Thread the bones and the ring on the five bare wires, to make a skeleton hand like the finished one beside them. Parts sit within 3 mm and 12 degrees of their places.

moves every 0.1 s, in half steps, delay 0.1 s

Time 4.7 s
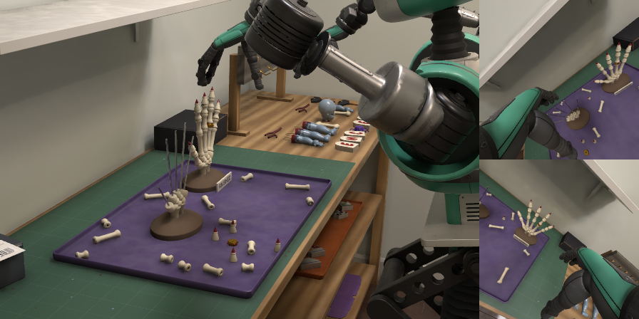C517 R557588705500600500406500535096t515488623i521606624m504606625r487607622l472604602e663553689 L500576619501600500594499465096t515512623i521394624m504394625r487393622l472396602e519535525

hold
hold
hold
hold
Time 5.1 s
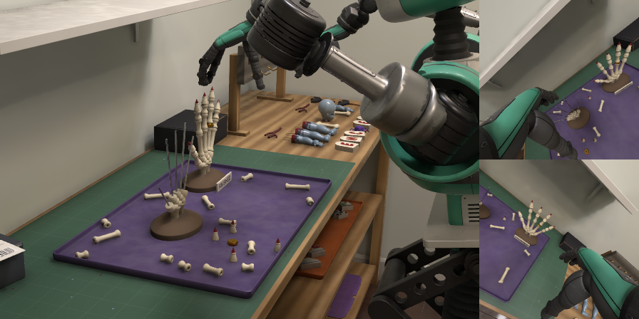C517 R557588705500600500406500535096t515488623i521606624m504606625r487607622l472604602e663553689 L500576619501600500594499465096t515512623i521394624m504394625r487393622l472396602e519535525

hold
hold
hold
hold
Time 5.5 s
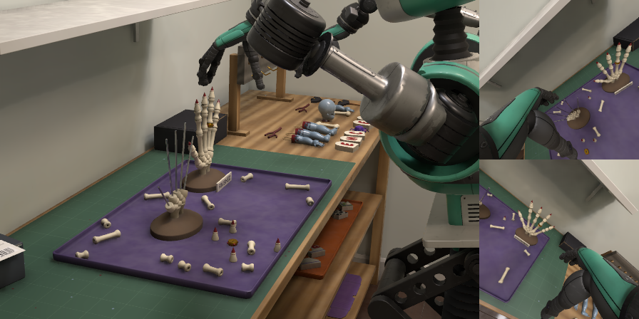C517 R557588704500600500406500535096t515488623i521606624m504606625r487607622l472604602e663553689 L500576619501600500594499465096t515512623i521394624m504394625r487393622l472396602e519535525

Li499500500m500507500r500502500
Li497500500m500533494r500520501l501508504
Li495500500m501555473r501552487l503537506
Li495500500m502551457r502562457l507561486
Lm502528461r502542447l506553460
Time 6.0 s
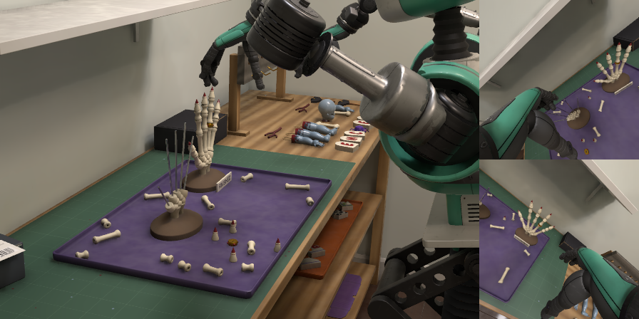C517 R557587704500600500406500535096t515488623i521606624m504606625r487607622l472604602e663553689 L500576619501600500594499465080t515512623i517395624m505440609r488432616l474420609e519535525

Lr502514461l505527456
Lm500503492r501501487l501504474
Lm500500494r500500498l500500491
Lr500500498
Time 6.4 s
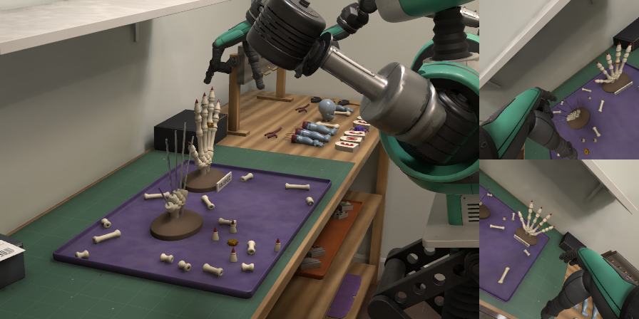C517 R557587704500600500406500535096t515488623i521606624m504606625r487607622l472604602e663553689 L500576619501600500594499465072t515512623i515395624m506457578r490460569l479461564e519535525

Lr500499497l500500498
Lr500500498l500500498
Lr500500498
Lr500500499l500500498
hold
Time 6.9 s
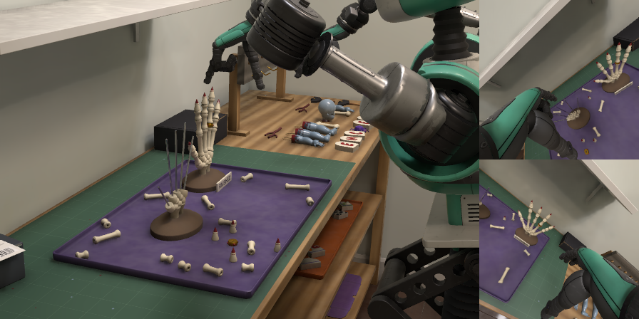C517 R557587704500600500406500535096t515488623i521606624m504606625r487607622l472604602e663553689 L500576619501600500594499465072t515512623i515395624m506456574r490460566l478461560e519535525

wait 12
R489498491 L492506496t500497501i500509502
R475496477 L482514493t500491502i500514502
R452492456 L461528486t500489501i500516501
R433490441 L445538481500502500500t500489500i500512500
